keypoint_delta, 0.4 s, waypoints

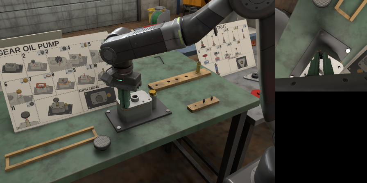R -57 470 660, 0 100 0, -91 0 41, 8. Camera 1401, -1 54 84, 100 3 0

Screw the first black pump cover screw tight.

R500501501480500492523500508
